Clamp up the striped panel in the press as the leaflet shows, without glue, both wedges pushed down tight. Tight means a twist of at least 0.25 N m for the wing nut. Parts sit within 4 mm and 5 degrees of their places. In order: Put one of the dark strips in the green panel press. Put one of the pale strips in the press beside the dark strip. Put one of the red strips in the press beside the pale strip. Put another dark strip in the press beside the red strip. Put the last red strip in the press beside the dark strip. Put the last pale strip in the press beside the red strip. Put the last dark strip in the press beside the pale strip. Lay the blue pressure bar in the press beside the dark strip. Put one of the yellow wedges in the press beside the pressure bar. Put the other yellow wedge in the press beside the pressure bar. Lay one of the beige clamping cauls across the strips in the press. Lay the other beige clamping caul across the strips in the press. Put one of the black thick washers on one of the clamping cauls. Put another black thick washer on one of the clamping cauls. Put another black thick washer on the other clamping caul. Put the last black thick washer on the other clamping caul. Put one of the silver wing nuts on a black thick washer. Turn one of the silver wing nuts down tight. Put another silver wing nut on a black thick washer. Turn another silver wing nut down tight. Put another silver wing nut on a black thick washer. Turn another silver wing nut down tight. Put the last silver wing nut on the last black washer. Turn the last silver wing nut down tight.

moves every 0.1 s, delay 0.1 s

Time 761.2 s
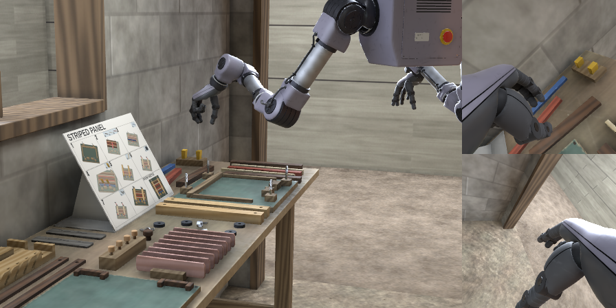C512 R673589935500600500461500592096t515488623i526605624m505606625r484606622l460602603e709582848 L478597870500600500590500455036t515478624i523427625m505427625r489460566l473462559e542575794

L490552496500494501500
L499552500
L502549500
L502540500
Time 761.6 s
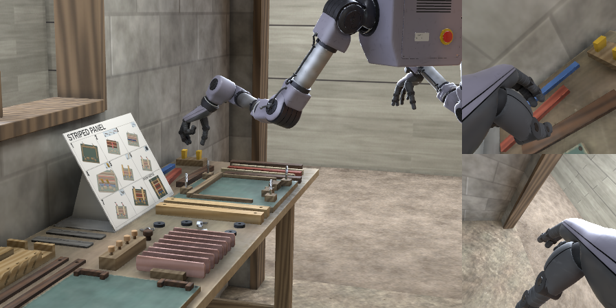C512 R673589935500600500461500592096t515488623i526605624m505606625r484606622l460602603e709582848 L472617868501600500594499466036t515478624i523427625m505427625r489460566l473462559e544577795

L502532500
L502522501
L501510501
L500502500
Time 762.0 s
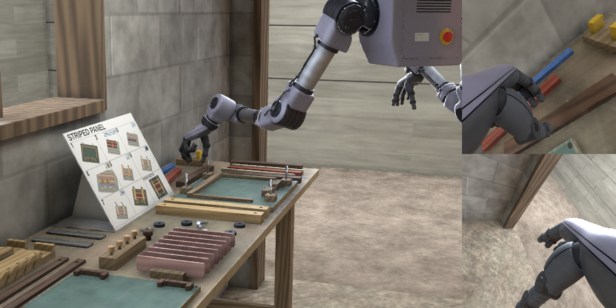C512 R673589935500600500461500592096t515488623i526605624m505606625r484606622l460602603e709582848 L472631868500600500594500466036t515478624i523427625m505427625r489460566l473462559e547578796

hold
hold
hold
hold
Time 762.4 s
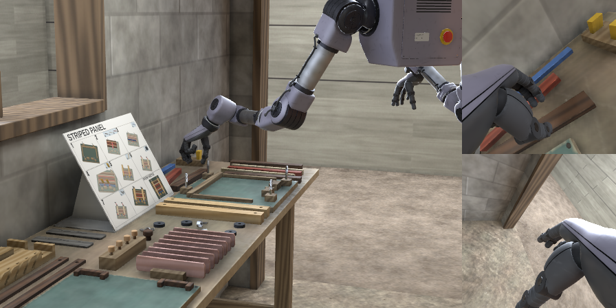C512 R673589935500600500461500592096t515488623i526605624m505606625r484606622l460602603e709582848 L472631868500600500594500466036t515478624i523427625m505427625r489460566l473462559e547578796

L496499489
L492499478
L488502469
L488507468
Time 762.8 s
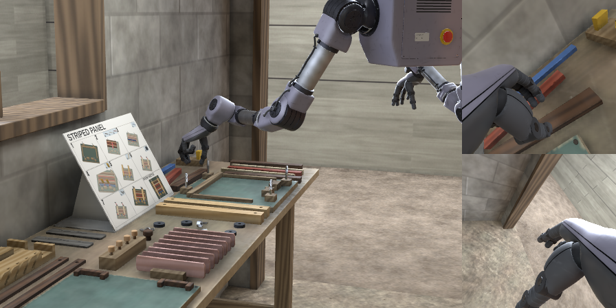C512 R673589935500600500461500592096t515488623i526605624m505606625r484606622l460602603e709582848 L470631863500600500594500466036t515478624i523427625m505427625r489460566l473462559e546578792

L492517478
L497526492
L500525500
L500519500
